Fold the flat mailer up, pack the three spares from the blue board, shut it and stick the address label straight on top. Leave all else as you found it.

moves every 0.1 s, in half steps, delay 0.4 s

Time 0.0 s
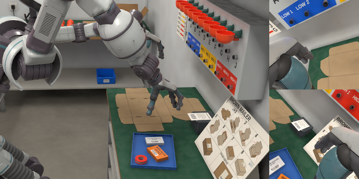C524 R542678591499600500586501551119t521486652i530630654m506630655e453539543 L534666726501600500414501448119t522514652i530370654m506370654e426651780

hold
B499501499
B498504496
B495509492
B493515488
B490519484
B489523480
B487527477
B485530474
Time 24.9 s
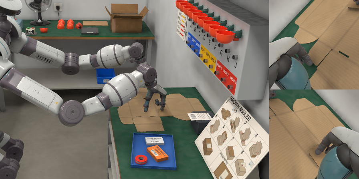C524 R541731694488599493585514550061t522502653i521613655m509555593e438705622 L531731768485599504404484522060t522497654i520387654m509446593e409705792

L507472471
L508476461i505497500
Ri502508500 L508482451
L508494444
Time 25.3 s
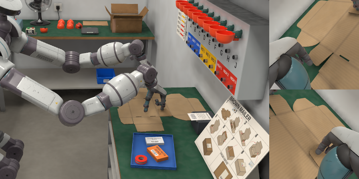C524 R541731694488599493585514550061t522502653i521614654m509555593e438705622 L532725767485599504404485522060t522497654i520388654m509446593e410703792

L510506440
L512508446i502498500
Ri500506499 L510510450
Ri500505499 L510516450
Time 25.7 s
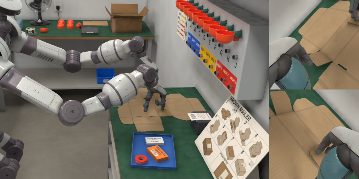C524 R541731695488599493585514550062t522502653i521615654m509555593e438705622 L533719761486599504403486521060t522497654i522388654m509446593e412701790

Ri500505499 L511520449
Ri500505499 L511526452i500500501
L508532458i499501501
Ri500505499 L506536469
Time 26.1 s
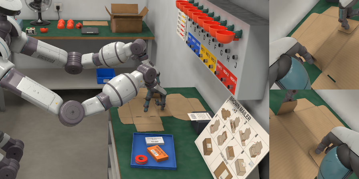C524 R541731694488599493585514550062t522502653i522615655m509555593e438705622 L534721749485599504404485523061t522497654i525385654m509446593e415702783

L505536479i498502500
Ri500504500 L504532485i498501500
L503526491i497501500
L501520494
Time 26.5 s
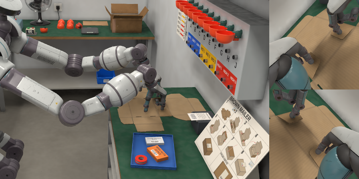C524 R541731694488599493585514550062t522502653i522614654m509555593e438705622 L536726740485599504404484523061t522497654i524385655m509446593e417703778

L502518499i500499499
hold
Ri501502500
R502514499 Li502498500
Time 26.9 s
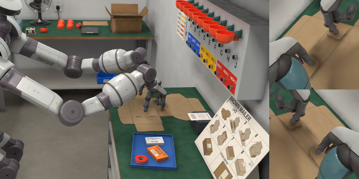C524 R541731695488599493585514550062t522502653i521615655m509555593e438705622 L536730737486599503404486523060t522497654i520388655m509446593e417705775

R504504495i501502499
R503494491 Li502497501
R506482484
R505472479i501500500 Li502496500
R507472474i500499500
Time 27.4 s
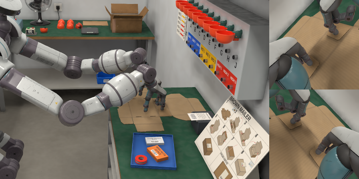C524 R541731695488599493585514550062t522502653i521615655m509555593e438705622 L536730736487599503404487523060t522497654i520388654m509446593e416706775

R506476469i500497501 Li502495500
R508480466i499497501
R509486463 Li503494500
R508494466
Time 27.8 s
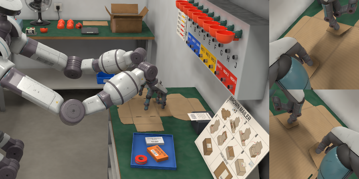C524 R542726691487599492585515550063t522502653i522616654m509555593e439703621 L536730737487599503404487523059t522497654i521389655m509446593e416706776

R506498467
R507502471 Li502493499
R507502471
R508488473
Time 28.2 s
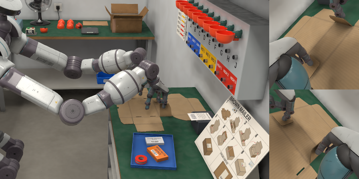C524 R543722683487599492585516550061t522502653i521613655m509555593e439701616 L536730737487599503404487523059t522497654i521389655m509446593e416706776

R509470474 L502514499i502493499
R523454492 L499506503
R541454511 L500494507i502492499
R557468539 L500482514
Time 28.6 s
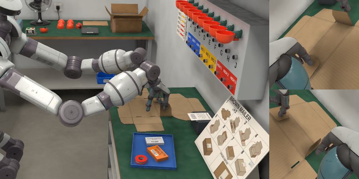C524 R543721678486599492585516550061t522502653i521613655m509555593e439701613 L536730737487599503404487523060t522497654i522388655m509446593e416706776

R564488551 L500472522i500498500
R557506541 L496470527i499501501
R545516520 L494472531i499502501
R527516504 L494480533i498505501
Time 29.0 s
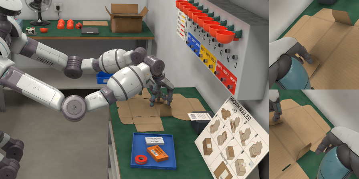C524 R551712678486599492585516550061t522502653i521613655m509555593e444691618 L536728738486599504404485523063t522497654i524381654m509446593e417705776

L495484535i499505500
L496490537i499504500
R498502501 L496494534
L496500529
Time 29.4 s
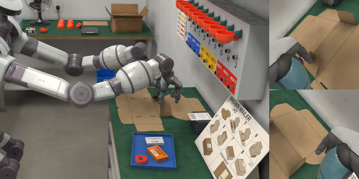C524 R561714684485599492585517550061t522502653i521613655m509555593e449683629 L535723744485599504404485524062t522497653i522383655m509446593e416703780

L496500529
L496484527
L500466524
L518452512
